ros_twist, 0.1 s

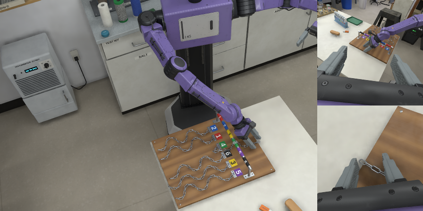R 624 165 20, 41 50 -77, 77 -64 0, 51. L 392 454 364, 57 -74 -35, -80 -60 -1, 94. Camera 1526 -239 1571, -62 -2 -78, 13 98 -12

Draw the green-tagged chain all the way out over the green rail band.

right_twist: {linear: {x: 0.000, y: 0.000, z: 0.000}, angular: {x: 0.00, y: 0.00, z: 0.00}}
right_gripper: {position: 0.051}
left_twist: {linear: {x: 0.000, y: 0.000, z: 0.000}, angular: {x: 0.00, y: 0.00, z: 0.00}}
left_gripper: {position: 0.094}
